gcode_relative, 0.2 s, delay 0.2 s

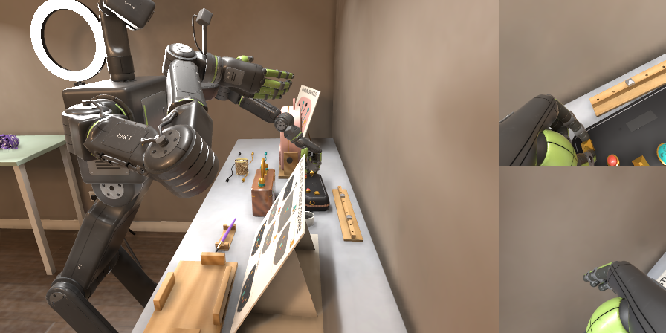R 412 -20 508, 45 89 -2, 82 -43 -38, 96, tips 15 -12 123, 21 106 124, 4 106 125, -13 107 122, -28 104 102. L 539 402 77, 2 -20 -98, -100 -5 -1, 4, tips 15 -32 124, 16 -59 125, 7 -44 67, -10 -41 59, -21 -41 54. Base. Camera 476 -870 577, -14 93 -35, 99 13 -5

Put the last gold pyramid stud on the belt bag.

T2 G91 G1 X0.3 Y0.2 Z-1.2 A0.0 B0.0 C0.0 S0.0
